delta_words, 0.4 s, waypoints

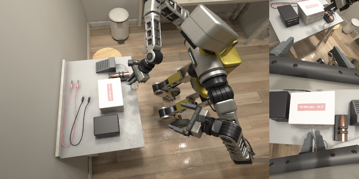R -3 740 390, -54 82 -18, -37 -3 93, 11. L 214 665 180, -65 61 44, 55 -2 84, 110. Base. Camera 903, 3 91 42, 100 -3 0

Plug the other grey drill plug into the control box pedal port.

R left 2 down 54 away 34 tipnear 2 cw 13 tipright 1 close 11 L right 0
